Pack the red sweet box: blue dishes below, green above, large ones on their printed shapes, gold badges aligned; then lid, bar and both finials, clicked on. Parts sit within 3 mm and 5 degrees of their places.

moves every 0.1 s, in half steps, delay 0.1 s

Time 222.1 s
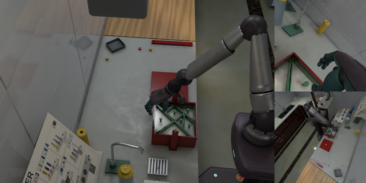C550 R520802480500600500401500489042t515519624i524575626m506576625r490540566l479539559e611687487

R436502562500508500500t500502500i500495500m500495500
R461502538i500499500m500499500
Ri500498500m500498500
R495498507t500503499i500497499m500498499r500500499
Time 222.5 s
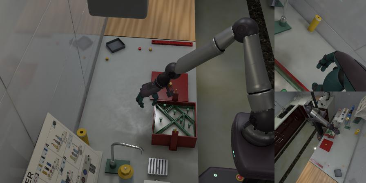C550 R514802486501600499400500492038t515521624i524573626m506574625r490540566l479539559e607691489

Rt500501500i500499500m500499500r499500500
R502498500t500499500
hold
Rt500499500
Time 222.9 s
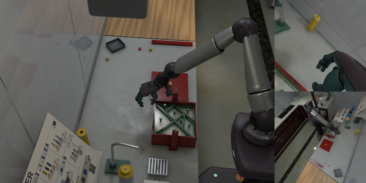C550 R514802487500600500400500492037t515521624i524572626m506573625r489540566l479539559e607692489

Rr501500500
R502498498
hold
hold
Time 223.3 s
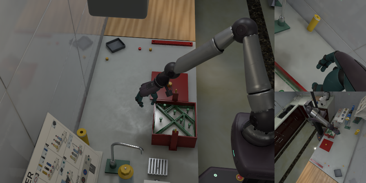C550 R514802487500600500400500492037t515521624i524572626m506573625r490540566l479539559e607691489

R502498498 B499497500
B495489500
B490478500
B485466500
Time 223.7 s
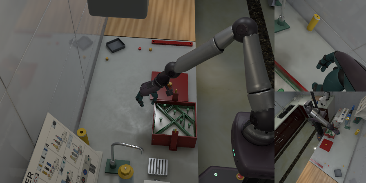C550 R517802491500600500400500492037t515521624i524572626m506573625r490540566l479539559e609691493

B481456500
B477448501
B474443501
B473439501
